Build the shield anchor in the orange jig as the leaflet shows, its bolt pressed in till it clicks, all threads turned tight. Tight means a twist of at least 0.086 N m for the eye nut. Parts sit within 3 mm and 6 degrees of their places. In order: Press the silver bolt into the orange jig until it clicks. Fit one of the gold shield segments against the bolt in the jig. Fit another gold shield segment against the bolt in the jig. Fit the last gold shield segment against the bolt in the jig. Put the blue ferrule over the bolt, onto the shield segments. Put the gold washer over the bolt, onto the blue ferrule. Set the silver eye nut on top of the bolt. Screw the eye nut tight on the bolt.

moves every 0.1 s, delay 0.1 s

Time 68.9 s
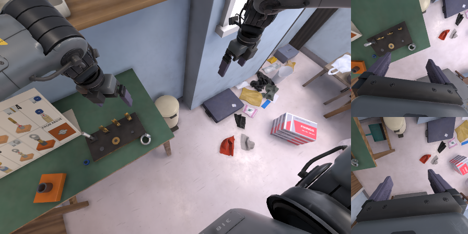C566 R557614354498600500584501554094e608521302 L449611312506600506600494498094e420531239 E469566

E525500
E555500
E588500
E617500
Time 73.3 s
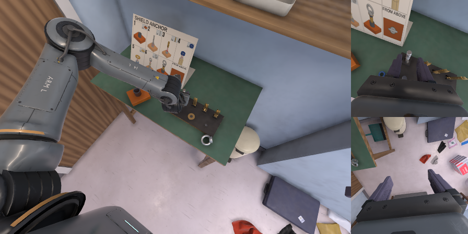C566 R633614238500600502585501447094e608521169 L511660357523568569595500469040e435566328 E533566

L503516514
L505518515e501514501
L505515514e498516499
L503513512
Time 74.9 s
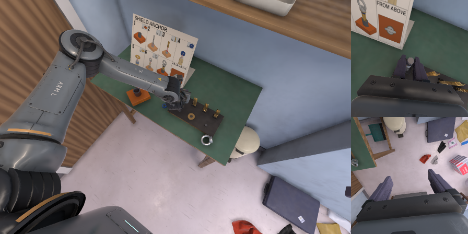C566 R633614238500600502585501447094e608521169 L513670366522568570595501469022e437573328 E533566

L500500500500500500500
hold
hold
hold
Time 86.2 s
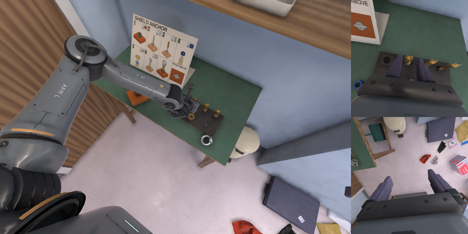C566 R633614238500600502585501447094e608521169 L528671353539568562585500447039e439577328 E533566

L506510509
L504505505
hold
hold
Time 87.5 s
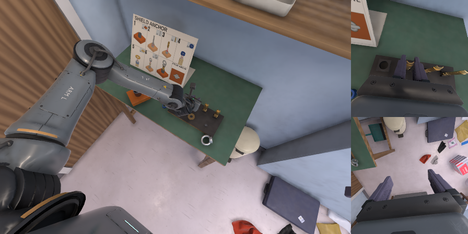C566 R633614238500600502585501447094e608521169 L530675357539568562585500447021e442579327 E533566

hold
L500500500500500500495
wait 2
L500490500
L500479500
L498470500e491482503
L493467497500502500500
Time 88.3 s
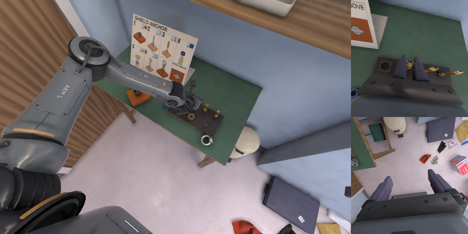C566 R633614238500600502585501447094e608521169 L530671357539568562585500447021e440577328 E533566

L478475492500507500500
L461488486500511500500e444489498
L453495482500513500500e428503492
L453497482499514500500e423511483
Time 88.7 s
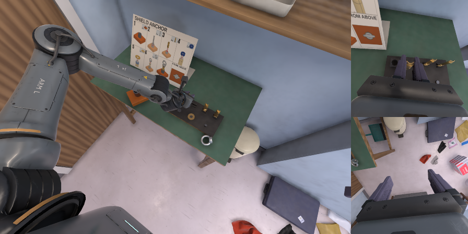C566 R633614238500600502585501447094e608522169 L521660354545568558579500439021e425570328 E533566

L454496487500514499500e425511475
L453496492501514499500e431505470
L451497495500514500500e437500466
L451497500500514500500e444500462
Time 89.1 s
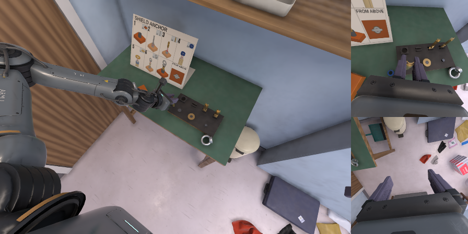C566 R633614238499600502585501447094e608522169 L500659347556568548565500424021e393573318 E533566

L451497504500514500500e451501460
L451497507500513500500
L451497508500513500500
L452496509500514500500
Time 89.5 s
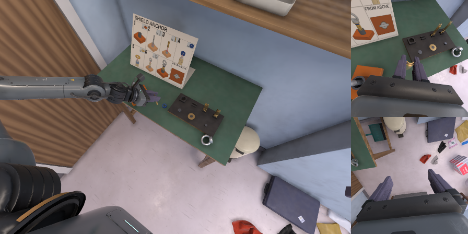C566 R633614238500600502585501447094e608521169 L475657349566568533545500411021e371573300 E533566

L453496511500514500500
L454497514500513500500
L456497519500514500500
L459497524500514500500
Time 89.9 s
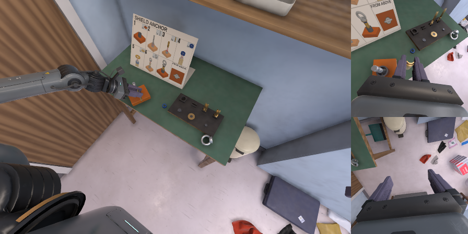C566 R633614238500600502585501447094e608521169 L454655354571567519526500403021e362572289 E533566

L463497530500514501500
L468498533500513501500
L482505531499511500500
L496514524499509500500
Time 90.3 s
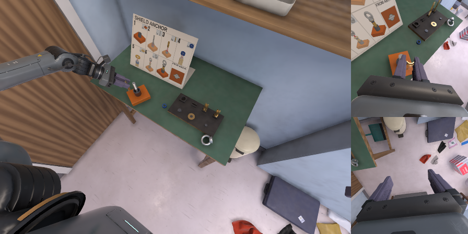C566 R633614238500600502585501447094e608521169 L439654367574568504506500400021e366572294 E533566

L506516513500505500500
L509513504
L506508499
L504504499
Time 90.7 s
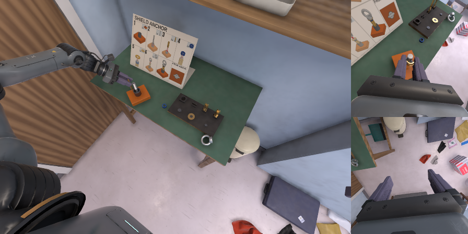C566 R633614238500600502585501447094e608521169 L441660372574567499499500400021e374573304 E533566

hold
hold
hold
L501500500
L503500500
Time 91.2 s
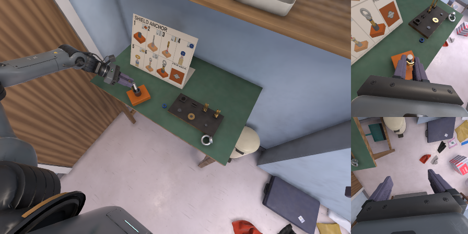C566 R633614238500600502585501447094e608521169 L441661372574568499499500400021e375574304 E533566

L505500500
L506500500
L505501500500501500500
L504502500
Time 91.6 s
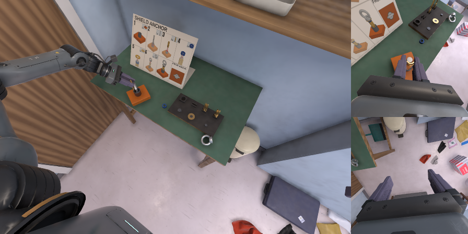C566 R633614238500600502585501447094e608521169 L443661372574568499499500400021e375574304 E533566

L503503500
L502504500
L501504500
L501505500501500500500
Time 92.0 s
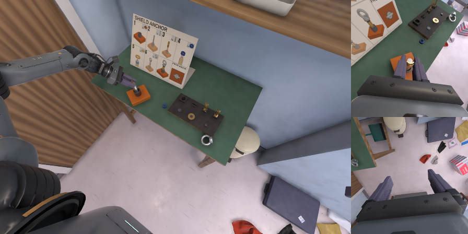C566 R633614238500600502585501447094e608521169 L445663372574568499499500400021e376574305 E533566

L500505500
L500505500
L500505500
L501505500
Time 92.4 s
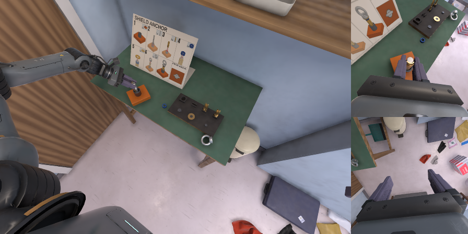C566 R633614238500600502585501447094e608521169 L445665372574568499499500400021e376575306 E533566

L501505500e503498503
L501505500
L500505500
L500506500
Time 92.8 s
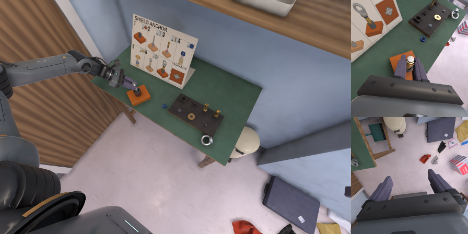C566 R633614238500600502585501447094e608521169 L445667372573568499499500400021e378575307 E533566

L500505500
L501504501
L501504500
hold
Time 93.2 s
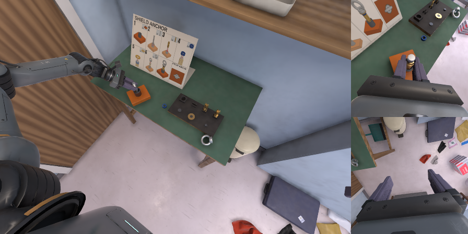C566 R633614238500600502585501447094e608521169 L445670372573568499499500400021e378576307 E533566

L500501500
hold
hold
L501501500500500500510
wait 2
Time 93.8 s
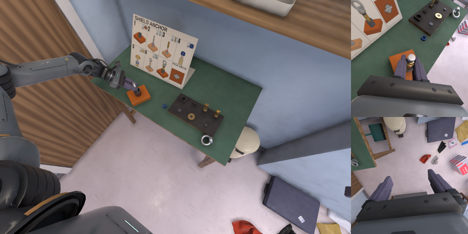C566 R633614238500600502585501447094e608521169 L445670372574568499498500400021e379576308 E533566

hold
hold
hold
L499494500
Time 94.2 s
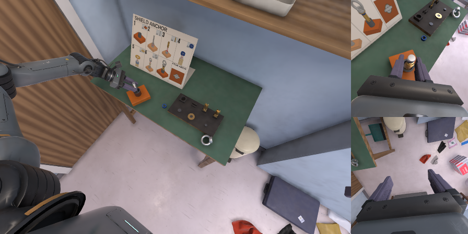C566 R633614238500600502585501447094e608521169 L445670372574568499498500400031e379576308 E533566

L499485500
L502474500500499501505
L507464499499498502500
L518464495498495504500
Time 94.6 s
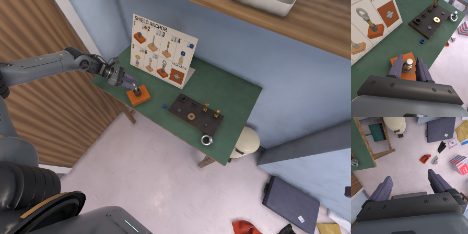C566 R633614238500600502585501447094e608521169 L445661372573568500500500400036e376574306 E533566

L532471491496491507500
L542479488494488509500
L546482488494487510500
L546485487494487511500
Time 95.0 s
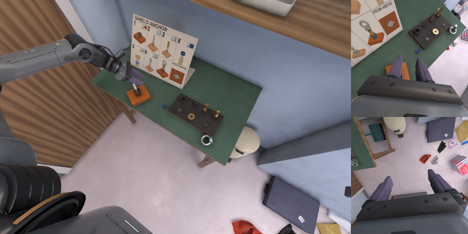C566 R633614238500600502585501447094e608521169 L460650368564576505515494401036e374570304 E533566

L547489487494487511500
L548494486495487511500e533489525
L549498486495487510500
L548500485494486510500
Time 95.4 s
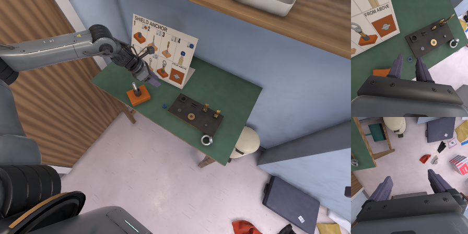C566 R633614238500600502585501447094e608521169 L481645362549586510535490407036e385567313 E533566

L548502485494486510500
L548503485494487510500
L548504485494487511500e567491519
L548506485495487511500e571491513
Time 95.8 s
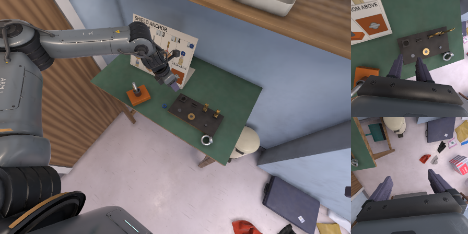C566 R633614238500600502585501447094e608521169 L503646355533594510555489417036e408564324 E533566

L548508485495487510500
L546512484494486511500
L546515485494486511500
L545517485495487510500
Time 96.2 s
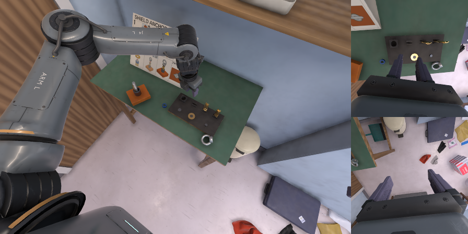C566 R633613238500600502585501447094e608521169 L521649350518598507571493430036e440561328 E533566

L540519485495488509500e570507480
L532517488496491508500e560504478
L524511493498494505500
L513507496499496503500
